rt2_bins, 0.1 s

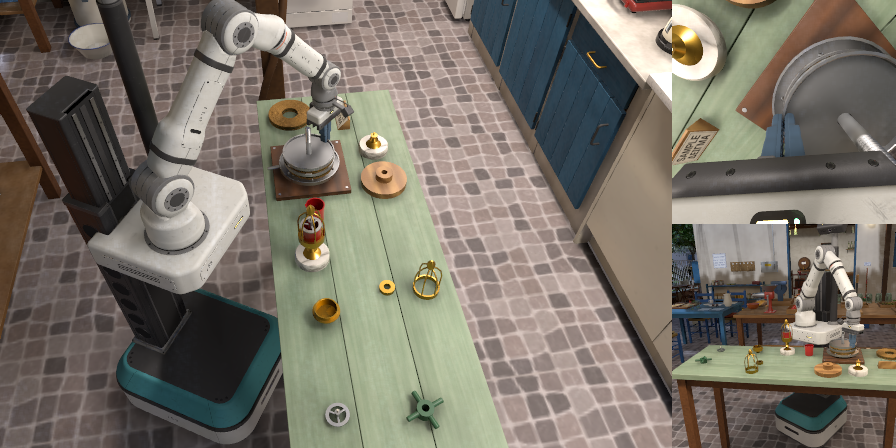R 272 475 88, 0 0 -100, -26 -97 -1, 2. Base. Camera 786 -715 1239, -24 59 -77, 92 38 1

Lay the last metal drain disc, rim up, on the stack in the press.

0 128 128 128 128 128 128 158 128 128 128
